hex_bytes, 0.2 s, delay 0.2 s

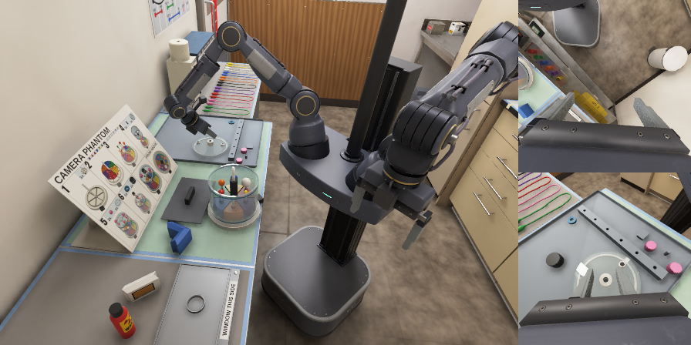R -183 681 1086, 45 77 46, 71 0 -71, 40. L 262 451 399, 0 100 0, 64 0 -77, 110. Base. Camera 758, 2 63 77, 100 -4 0

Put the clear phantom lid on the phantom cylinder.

78D7FA88B7FC80A7FDA4F800800800800800800000800800800
